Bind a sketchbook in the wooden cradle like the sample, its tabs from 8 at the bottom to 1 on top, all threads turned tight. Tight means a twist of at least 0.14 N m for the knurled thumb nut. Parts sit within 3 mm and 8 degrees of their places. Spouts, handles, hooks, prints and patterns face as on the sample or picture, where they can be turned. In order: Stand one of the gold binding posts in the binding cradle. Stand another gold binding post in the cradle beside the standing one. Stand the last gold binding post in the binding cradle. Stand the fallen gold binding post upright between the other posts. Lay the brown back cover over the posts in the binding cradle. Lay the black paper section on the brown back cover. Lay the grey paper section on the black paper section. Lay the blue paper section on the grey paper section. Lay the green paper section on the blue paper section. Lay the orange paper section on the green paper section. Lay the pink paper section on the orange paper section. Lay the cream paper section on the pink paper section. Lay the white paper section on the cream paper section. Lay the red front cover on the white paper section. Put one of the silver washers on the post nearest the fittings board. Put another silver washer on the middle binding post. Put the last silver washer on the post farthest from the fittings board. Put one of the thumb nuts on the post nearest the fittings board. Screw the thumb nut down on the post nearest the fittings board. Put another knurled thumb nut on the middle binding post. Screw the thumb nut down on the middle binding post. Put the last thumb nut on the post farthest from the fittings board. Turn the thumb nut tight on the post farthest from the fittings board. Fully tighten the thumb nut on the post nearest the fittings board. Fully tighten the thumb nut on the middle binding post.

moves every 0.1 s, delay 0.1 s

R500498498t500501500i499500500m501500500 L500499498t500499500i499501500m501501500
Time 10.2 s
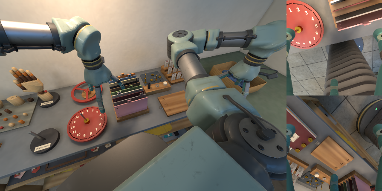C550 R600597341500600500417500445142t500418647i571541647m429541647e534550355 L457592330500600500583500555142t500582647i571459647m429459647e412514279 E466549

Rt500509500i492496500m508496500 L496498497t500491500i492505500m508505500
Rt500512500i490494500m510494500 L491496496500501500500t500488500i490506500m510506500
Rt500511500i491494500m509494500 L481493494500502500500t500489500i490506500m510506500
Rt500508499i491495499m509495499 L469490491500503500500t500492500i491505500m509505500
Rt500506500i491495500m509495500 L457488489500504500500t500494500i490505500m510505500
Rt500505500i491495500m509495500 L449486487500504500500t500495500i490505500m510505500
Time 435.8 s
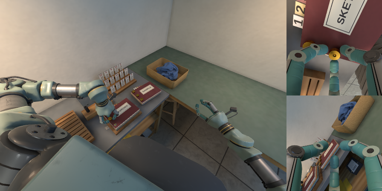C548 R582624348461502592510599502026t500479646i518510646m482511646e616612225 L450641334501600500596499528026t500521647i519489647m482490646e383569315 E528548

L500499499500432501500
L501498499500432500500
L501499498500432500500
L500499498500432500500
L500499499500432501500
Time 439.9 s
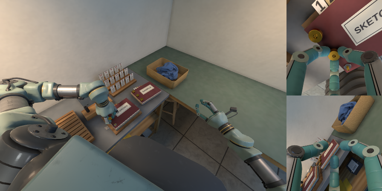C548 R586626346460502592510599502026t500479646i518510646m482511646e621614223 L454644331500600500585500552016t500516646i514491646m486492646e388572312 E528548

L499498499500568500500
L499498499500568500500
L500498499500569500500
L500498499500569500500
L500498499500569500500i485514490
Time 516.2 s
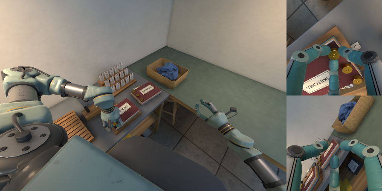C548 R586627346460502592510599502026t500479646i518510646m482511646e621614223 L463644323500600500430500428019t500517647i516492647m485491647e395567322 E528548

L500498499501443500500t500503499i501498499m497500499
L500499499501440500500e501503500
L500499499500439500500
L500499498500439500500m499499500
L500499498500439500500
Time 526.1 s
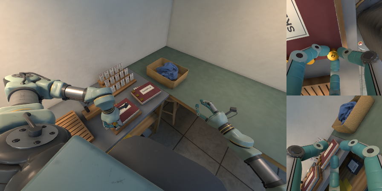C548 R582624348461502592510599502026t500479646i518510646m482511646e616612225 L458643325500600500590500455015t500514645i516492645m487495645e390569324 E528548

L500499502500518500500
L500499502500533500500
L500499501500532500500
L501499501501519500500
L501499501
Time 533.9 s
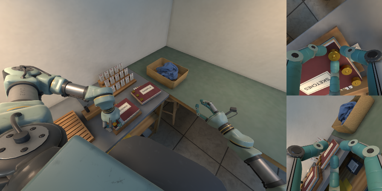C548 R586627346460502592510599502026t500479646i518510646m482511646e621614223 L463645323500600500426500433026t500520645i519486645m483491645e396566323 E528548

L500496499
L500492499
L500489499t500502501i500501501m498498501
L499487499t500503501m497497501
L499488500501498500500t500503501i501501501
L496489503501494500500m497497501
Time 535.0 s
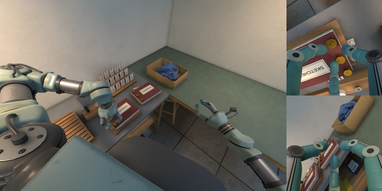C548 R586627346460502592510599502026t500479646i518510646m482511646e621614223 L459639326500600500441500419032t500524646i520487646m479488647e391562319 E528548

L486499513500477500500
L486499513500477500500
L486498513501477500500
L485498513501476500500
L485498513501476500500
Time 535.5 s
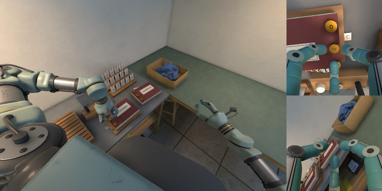C548 R582624348461502592510599502026t500479646i518510646m482511646e616612225 L449636335500600500468500405032t500524646i520488646m479488647e384558319 E528548

L485498513500477500500
L486499513500478500500
L488501512500479500500
L490505509500483500500
L493509506500489500500
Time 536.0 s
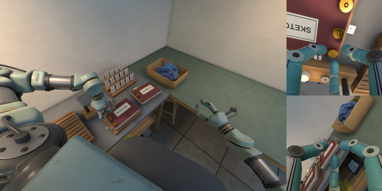C548 R582624348461502592510599502026t500479646i518510646m482511646e616612225 L443637341500600500504500400032t500524646i520488646m479488647e381556315 E528548

L496511503500494500500
L499512500
L500509499
L501506499
L500502499
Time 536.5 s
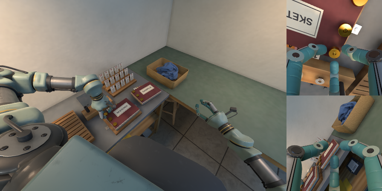C548 R582624348461502592510599502026t500479646i518510646m482511646e616612225 L441641342500600500512500401032t500524646i520488646m479488647e381557316 E528548

hold
hold
hold
L501500498t500492500i494504500m507504500
Lt500497499i497502499m504502499
L501500497t500490496i487508494m513508494
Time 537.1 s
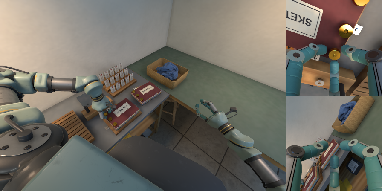C548 R582624348461502592510599502026t500479646i518510646m482511646e616612225 L441642342500600500512500401026t500520646i517489646m481489647e381558316 E528548

L501500497
Lt500493497m513508493
L502499497500501500500t500493497i491506495m514509493
L502499497500508500500t500492497i490506495
L502499498500515500500t500492496i489507494m516510491
L502499498500521500500t500491496i488507494m517510491
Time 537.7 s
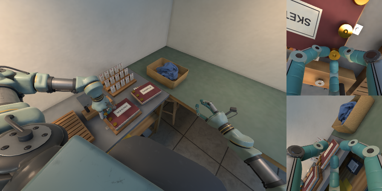C548 R582624348461502592510599502026t500479646i518510646m482511646e616612224 L441643342499600500510500400022t500518645i515491644m481489647e381558316 E528548

L501499498500523499500i488509493m519509490
L501499498500520499500t500490495i488510492m521508489
L501498498500516499500t500489495i488512492m522508489
L501498498500510500500t500488494i489513491m523508488
Li489515491m524507487
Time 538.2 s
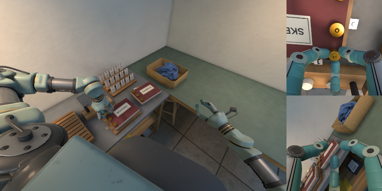C548 R586627346460502592510599502026t500479646i518510646m482511646e621614223 L446645339500600500480500402020t500517644i511489644m480492646e386560313 E528548

Lt500487493i488516490m526507486
hold
Lt500485493i487518489m528507485
L501498498t500485492i487519488m529507484
Lt500484491i486520487m530507482
L501498498500501499500t500483491i485521486m531508482
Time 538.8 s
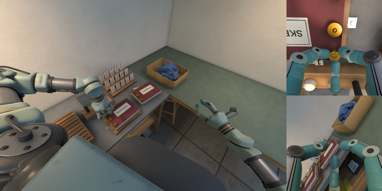C548 R586627346460502592510599502026t500479646i518510646m482511646e621614222 L446645339499600500478500402019t500517644i511489644m481492646e386560313 E528548

L501498498500505499500t500483490i485522485m532508481
L501498498500508499500t499482490i484523485m533508480
hold
hold
Lt499482490i484524484m533506480
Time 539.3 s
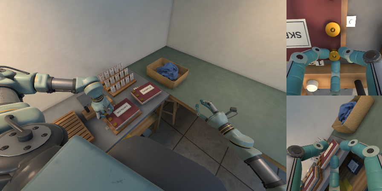C548 R586627346460502592510599502026t500479646i518510646m482511646e621614222 L445645339500600501472500404019t500516644i511489644m482493646e386560312 E528548

hold
Lt499482490i484525483
hold
L502498497500504500500
L502498497500507500500t499482490i484526483m532505481
L502498497500508500500
L502498497499506499500
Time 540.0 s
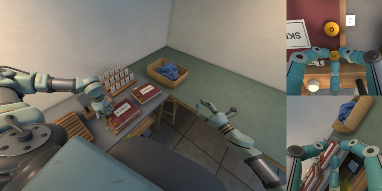C548 R587627346460502592510599502026t500479646i518510646m482511646e621614222 L445645339499600501468500405019t500516644i512490644m483492646e386560312 E528548

hold
Lt499482490m533504480
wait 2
Lt499487494i485517488m524507487
Lt500496498i496506497m508501497
Lt500501500i501500500m499500500
Lt500502500i502499500m498498500
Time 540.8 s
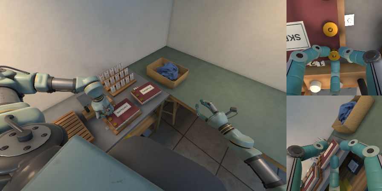C548 R587627346460502592510599502026t500479646i518510646m482511646e621614222 L446645339500600500465500406020t500517645i514491645m481492646e386560312 E528548

Lt500503500i503499500m498498500
hold
Lt500501500
Lt500501501i502499501m499499500
Lt500503501i503498501m499498500
Lt500504501
Lt500503501i503498501
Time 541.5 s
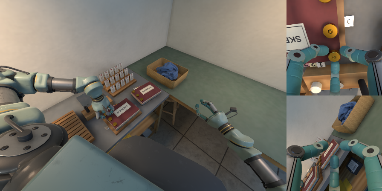C548 R582624348461502592510599502026t500479646i518510646m482511646e616612225 L441643342500600500464500407027t500521645i518490645m479490646e381558316 E528548

L500498499i503498502
L500496499
L500492499i503498502
L500488499i502499501
L501487498t500501500
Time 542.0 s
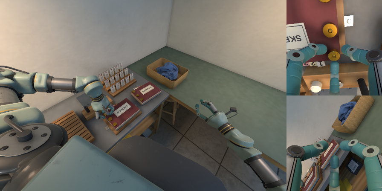C548 R582624348461502592510599502026t500479646i518510646m482511646e616612225 L441641342500600500464500407033t500524646i521488647m478488646e381557316 E528548

L502487497501497500500i500500499m500499500
L505489494501492500500
L508490491500487500500
L512493487500482500500
L515496485500478500500
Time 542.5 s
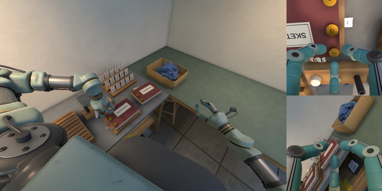C548 R582624348461502592510599502026t500479646i518510646m482511646e616612225 L443637341500600500471500404034t500525646i522488646m478488647e381556315 E528548

L516499483500477500500
L515501484500477500500
L512504487500482500500
L509508491500487500500
L505512494500493500500e507503508
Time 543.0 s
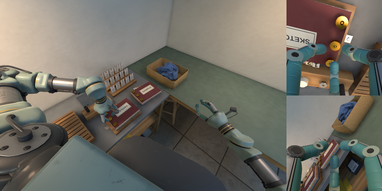C548 R582624348461502592510599502026t500479646i518510646m482511646e616612225 L449637335500600500502500400034t500525646i522488646m478488647e383559318 E528548

L502513497e507505506
L500510498e504502504
L500506498
L500502499500500500500
hold
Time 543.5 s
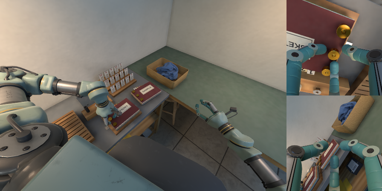C548 R586626346460502592510599502026t500479646i518510646m482511646e621614223 L454645331500600500509500400034t500525646i522488646m478488646e389563317 E528548

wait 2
L501500499t500492500i493504500m508504500
Lt500489500i491505500m510505500
Lt500492500i493504500m507504500
Lt500495498i493504497m510505496
Lt500488493i484509490m519510489
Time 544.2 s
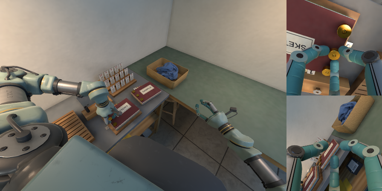C548 R582624348461502592510599502026t500479646i518510646m482511646e616612225 L450642334500600500508500400022t500517647i516491647m482490647e385560320 E528548

L501501499500501500500t500480487i475515481m527514481
L501499499500508500500t500479487i474516481m526514481
L500499499500515500500t500480488i475515482
L500498499500521500500t500481489
L500498499500523500500i477516482
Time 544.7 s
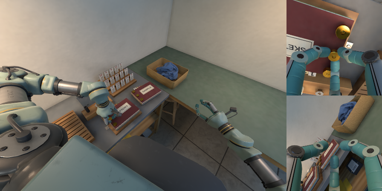C548 R582624348461502592510599502026t500479646i518510646m482511646e616612225 L450643334500600500501500400015t500515645i513491645m485494645e385560320 E528548

L500498499500521500500i477517482m527511482
L500498500500517500500
L500498500500511500500i479520483
Lm528509483
hold
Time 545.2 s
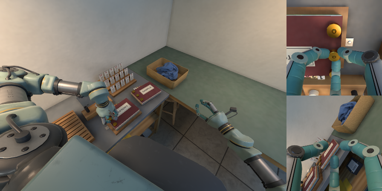C548 R586627346460502592510599502026t500479646i518510646m482511646e621614223 L454645331500600500474500404015t500515645i511489644m485496645e390563317 E528548

Li480521483m528508483
hold
Li481522483m528507483
hold
L501498499501503500500
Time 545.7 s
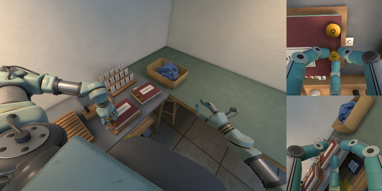C548 R582624348461502592510599502026t500479646i518510646m482511646e616612225 L450643334500600500472500404015t500515645i512490645m485495645e385560321 E528548

L501498499501507500500
L501499499500508500500i480522482
hold
hold
Li481523482m528507483
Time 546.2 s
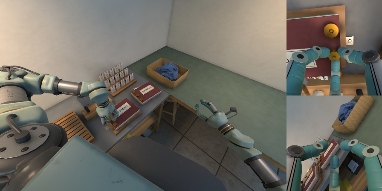C548 R582624348461502592510599502026t500479646i518510646m482511646e616612225 L450643334500600500466500406015t500516645i512491645m485495645e385560321 E528548

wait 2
L501498498501504500500
L501498498501507500500
L500498498500507500500i481524482m528506483
L500498499500505500500
hold
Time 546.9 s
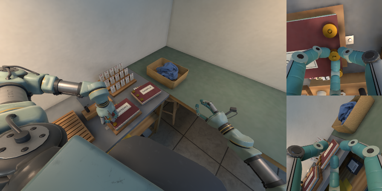C548 R582624348461502592510599502026t500479646i518510646m482511646e616612225 L450643334500600500461500408015t500516645i512491645m486495645e385560321 E528548

Lt499480488i482525481m528505483
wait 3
L501498498
Lt499479488i482526481m527505484
hold
hold
L501498498500505500500
L501498498500508500500t499479487i482527480m527504484
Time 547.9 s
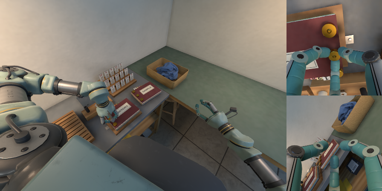C548 R586627346460502592510599502026t500479646i518510646m482511646e621614223 L454645331500600500459500409015t500516645i513491645m486494645e390563317 E528548

L501498498500508500500
Lt499480488i479518482m529505483
Lt499485492i480495493m527511483
hold
Lm523513484
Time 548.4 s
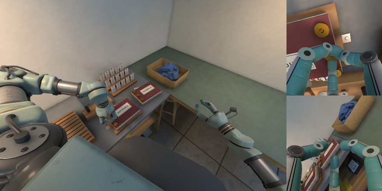C548 R583624348461502592511599502026t500479646i518510646m482511646e617612225 L449643333499600500453499412009t500509642i510511637m491490644e386560320 E528548

hold
Lt500493496i490499496m513507493
Lt500500499i499500500m500499500
Lt500501500i501499500m499499500
Lt500501499i501498500m499497499
Lt500501499i502497500m500497499
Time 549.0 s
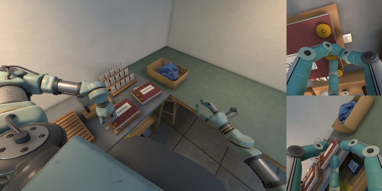C548 R583624348461502592510599502026t500479646i518510646m482511646e616612225 L450643334499600500453499412014t500513643i512512639m487491645e386560321 E528548

Lt500507500i507490503m495495500
Lt500514502i511482506m489495501
Lt500517502i513483506m487495501
Lt500511502i509485505m491498501
Lt500504501i505489503m494499501
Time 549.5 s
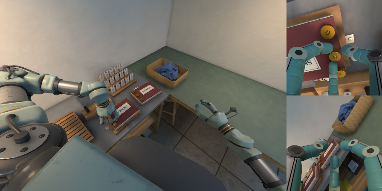C548 R586627346460502592510599502026t500479646i518510646m482511646e620614223 L455645331500600500453500412034t500527645i521497643m478485646e390562317 E528548

Lt500499501m496500501
Li501495501
hold
L500498499i501497501m497501501
L499497499i501497501
L499495499i501497501
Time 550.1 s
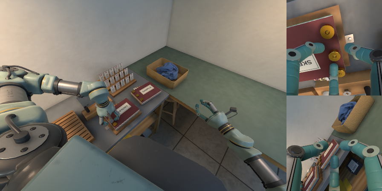C548 R586627346460502592510599502026t500479646i518510646m482511646e620614223 L455645331500600500453500412045t500530647i526485647m474484646e390562317 E528548

L499491499i500499500m497501501
L500486499i500501500
L499481500m498501501
L497477502m501500500
L494468505m502500499
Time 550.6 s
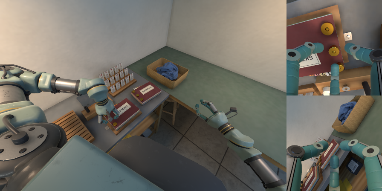C548 R582624348461502592510599502026t500479646i518510646m482511646e616612225 L450638334500600500452500412046t500530647i526485647m471485648e385558320 E528548

L491456508
L490452509m502500499
L491457508
L493470505
hold
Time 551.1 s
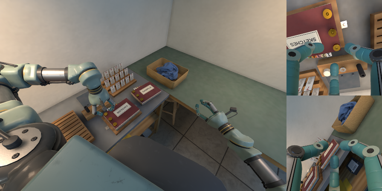C548 R582624348461502592510599502026t500479646i518510646m482511646e616612225 L446621337500600500452500412044t500530647i526485647m474485646e380553315 E528548

L499493500
hold
hold
hold
hold
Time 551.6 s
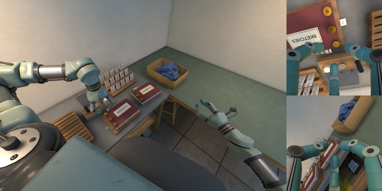C548 R582624348461502592510599502026t500479646i518510646m482511646e616612225 L446619338500600500452500412044t500530647i526485647m474485646e380552315 E528548

hold
hold
hold
hold
